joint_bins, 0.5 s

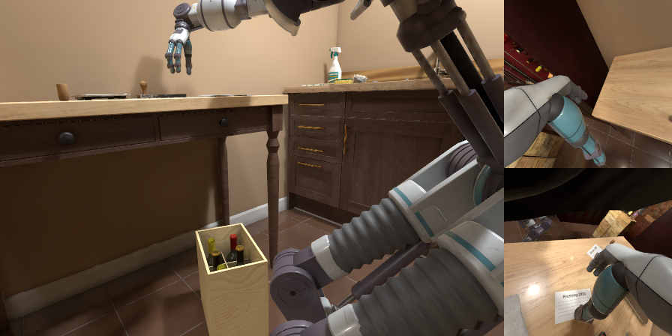R joints 24 102 7 71 -40 95 83, 561 -723 972, -1 0 -100, 15 99 0, 88, tips 21 4 153, 30 112 154, 6 112 154. L joints 137 22 -75 95 67 -97 69, 788 -61 1116, 0 0 -100, -100 0 0, 119, tips 22 14 152, 30 -130 154, 6 -130 154. Torso joints 288. Camera 181 429 863, 9 -96 -26, -100 -9 -3

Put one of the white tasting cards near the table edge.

55 162 138 101 158 144 32 188 128 128 128 128 128 128 128 128 128 128 128 128 128 128 128 128 255 128 128 128 128 128 128 128 128 128 128
